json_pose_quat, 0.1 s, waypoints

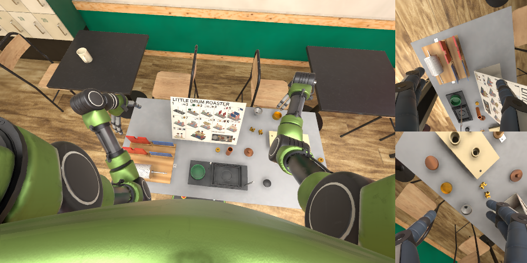R 668 -437 237, -1 1 -100, -77 64 1, 92, tips 0 -55 145, 12 54 147, -12 54 147. L 425 355 348, 0 0 -100, 92 -40 0, 126, tips 0 75 145, 12 -74 147, -12 -74 147. Base. Camera 93 5 1019, 40 4 -91, 10 -100 0
{"right": {"position": [0.668, -0.437, 0.237], "rotation": [0.001, 0.423, -0.906, -0.006], "gripper": 0.092, "thumb": [0.000, -0.055, 0.145], "index": [0.012, 0.054, 0.147], "middle": [-0.012, 0.054, 0.147]}, "left": {"position": [0.425, 0.355, 0.348], "rotation": [0.002, 0.836, 0.548, 0.000], "gripper": 0.126, "thumb": [0.000, 0.075, 0.145], "index": [0.012, -0.074, 0.147], "middle": [-0.012, -0.074, 0.147]}, "base": [0.000, 0.000, 0.000]}

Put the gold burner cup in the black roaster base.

{"right": {"position": [0.698, -0.472, 0.241], "rotation": [0.000, 0.418, -0.908, -0.004], "gripper": 0.093, "thumb": [0.000, -0.056, 0.145], "index": [0.012, 0.054, 0.146], "middle": [-0.012, 0.055, 0.147]}, "left": {"rotation": [0.001, 0.838, 0.545, 0.002]}, "base": [-0.001, -0.001, 0.000]}
